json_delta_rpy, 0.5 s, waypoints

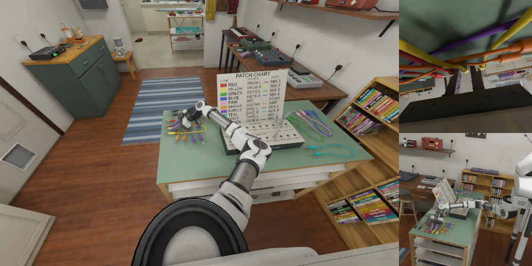R 823 79 777, 2 80 -60, -100 3 0, 23. Base. Camera 248 -10 1356, 66 -8 -75, -12 -99 0

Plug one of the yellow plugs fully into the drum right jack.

{"arm": {"position": {"x": 0.2, "y": 2.0, "z": -2.0}, "grip": 0.00}, "base": {"forward": 0.0, "left": -0.1, "turn_left": 0.0}}
